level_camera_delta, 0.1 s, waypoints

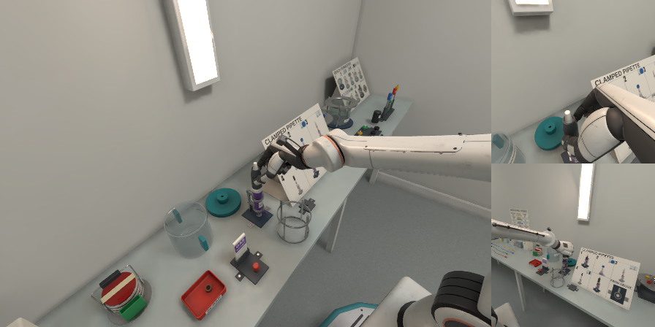R -2 490 566, -65 76 0, -1 -1 100, 13, tips 23 44 175, 22 92 178, 10 64 89, -14 61 80, -31 59 72. Base. Camera 702, -5 60 79, 100 9 0

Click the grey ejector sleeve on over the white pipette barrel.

R501517498498500499487t505548478i510448475m500500500r500500500l501500501 B500500500
